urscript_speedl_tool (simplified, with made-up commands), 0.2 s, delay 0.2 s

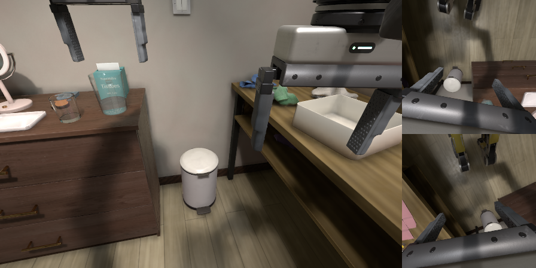R 131 126 185, 0 100 0, -100 0 6, 110. L -164 53 353, 0 100 0, -100 0 6, 110. Base. Head 3 32. Camera 330, 0 53 85, 100 0 0

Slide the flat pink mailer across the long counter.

right: speedl(in_tool([0.000, 0.000, 0.000, 0.00, 0.00, 0.00]), a=5)
right: rq_move(0)
left: speedl(in_tool([0.000, 0.000, 0.000, 0.00, 0.00, 0.00]), a=5)
left: rq_move(0)
set_base([0.174, 0.005, 0.02])
set_head([0.00, 0.00])
